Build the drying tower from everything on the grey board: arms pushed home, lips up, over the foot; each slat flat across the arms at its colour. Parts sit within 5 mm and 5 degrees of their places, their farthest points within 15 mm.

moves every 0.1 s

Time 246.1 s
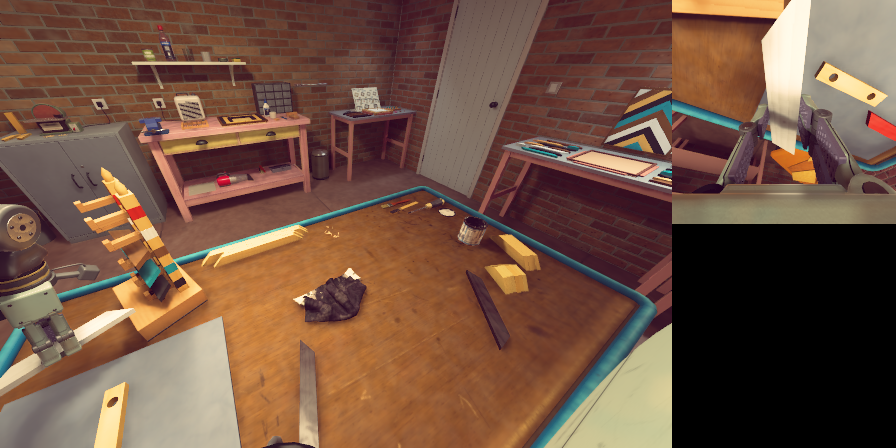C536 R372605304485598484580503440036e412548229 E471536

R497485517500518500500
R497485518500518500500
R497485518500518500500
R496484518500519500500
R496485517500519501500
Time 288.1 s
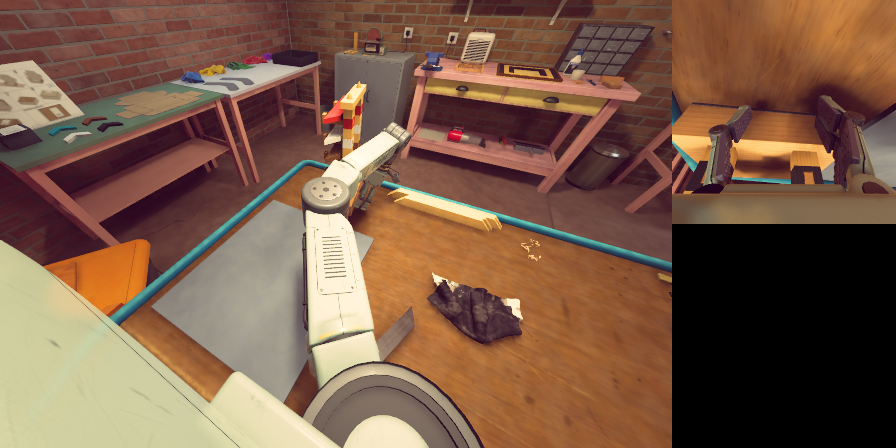C546 R525631415467594505485500401081e497573335 E529546

R477500507501506501500
R480500506501505501500
R485500505501503501500
hold
hold
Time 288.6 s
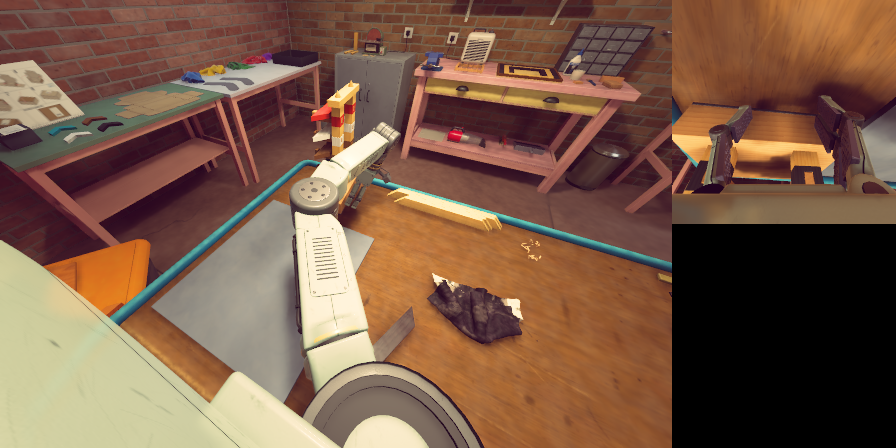C546 R519631417468594507478500403081e492573334 E529546

hold
R506490497
R516478491500500501500
R516466480
R507460471
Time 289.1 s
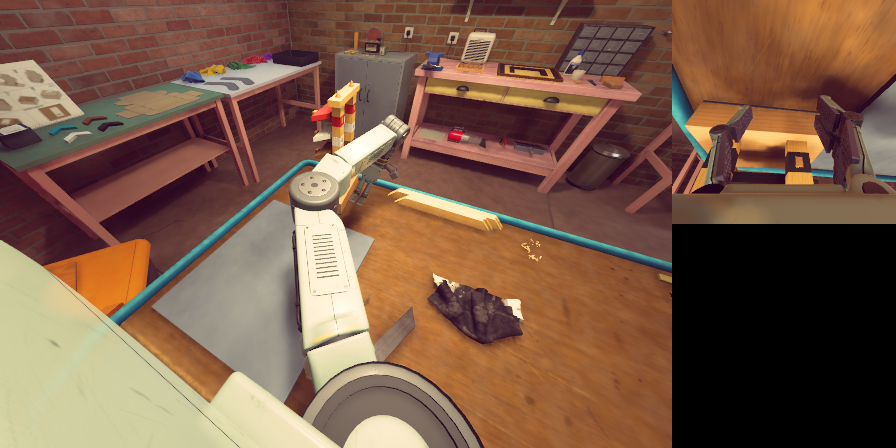C546 R523623412467594508477500403080e491568334 E529546

R503456468499500501500e480464489
R505457468e487457488
R505463470
R504471475500500499500
R502484486
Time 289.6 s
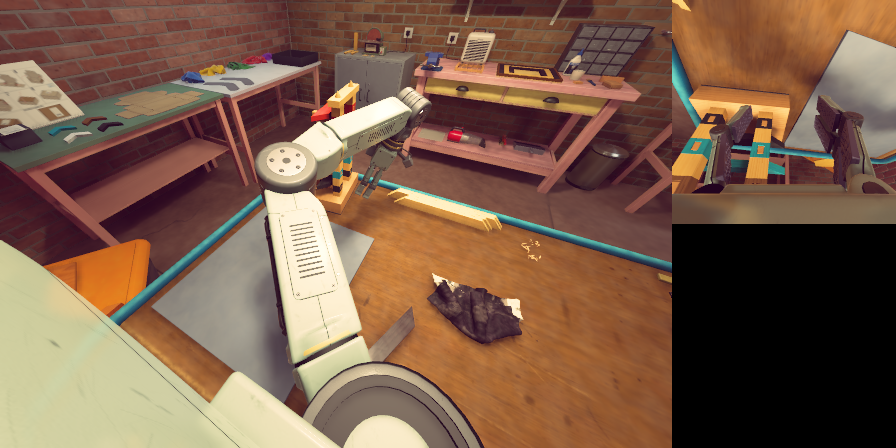C546 R526602396466594508477501403080e482552328 E529546

R501495495
hold
R500500500
hold
hold
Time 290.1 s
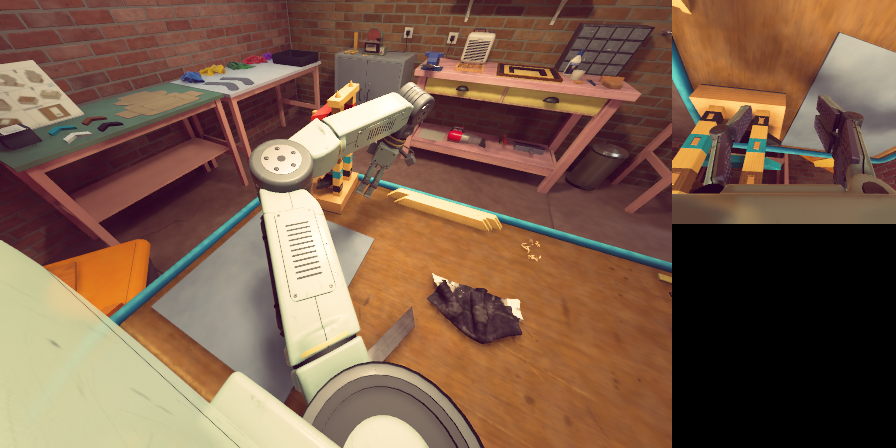C546 R526600395467594508477500403080e482551328 E529546

hold
hold
hold
hold
hold
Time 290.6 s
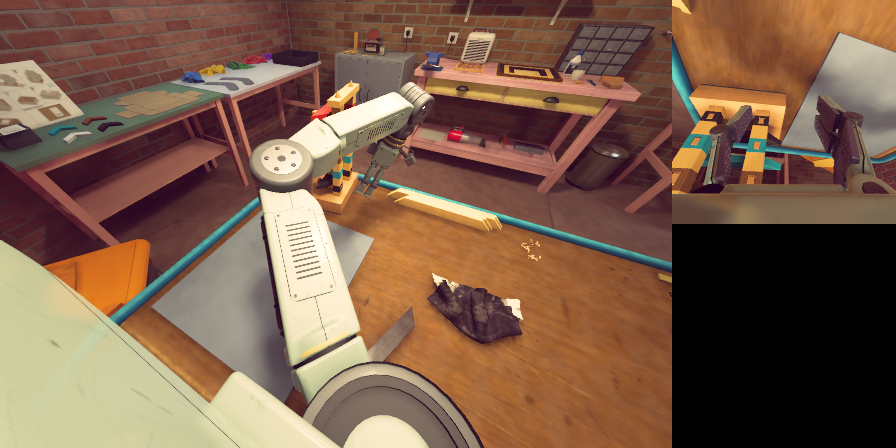C546 R526600395467594508477500403080e482551328 E529546

hold
hold
hold
hold
hold
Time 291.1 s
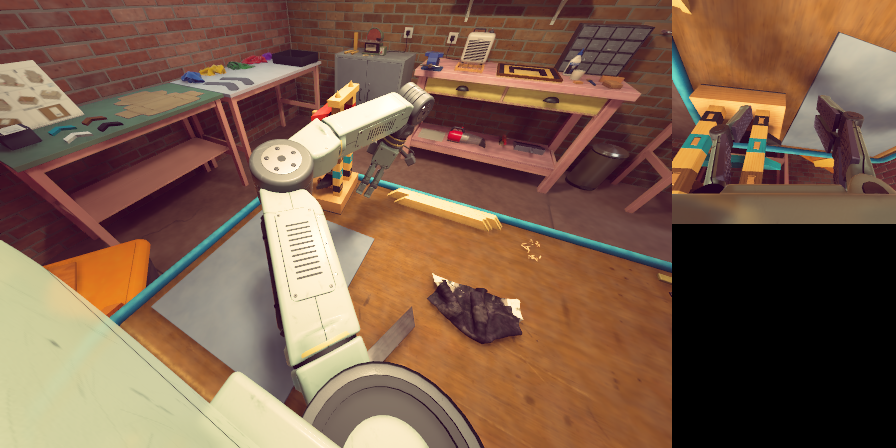C546 R526601395467594508477500403080e482551328 E529546

done
